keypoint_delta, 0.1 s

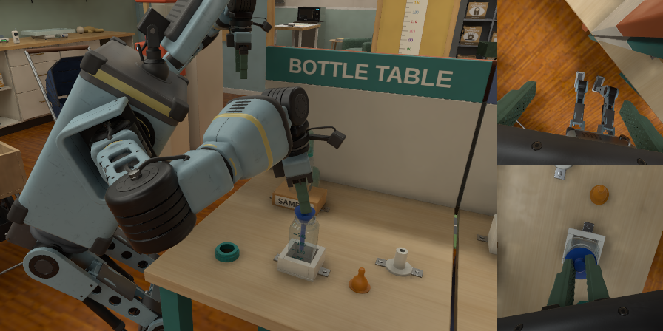R 116 385 684, 25 97 1, -2 1 -100, 15. L -22 221 1242, 0 100 0, 15 0 -99, 110. Base. Camera 540, 0 40 92, 100 -1 0

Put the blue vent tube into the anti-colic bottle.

R500511500500499495500499504 L500500500
